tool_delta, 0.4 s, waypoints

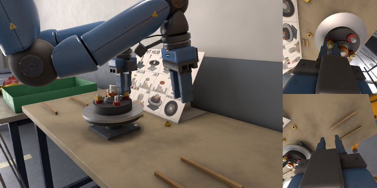R 102 154 543, 15 99 4, 28 0 -96, 34. L -68 202 786, 0 100 0, -72 0 -69, 20. Base. Camera 341, -1 26 96, 100 2 0

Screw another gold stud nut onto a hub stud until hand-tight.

R500502501500500500500 L516507498499501532480 B500500499
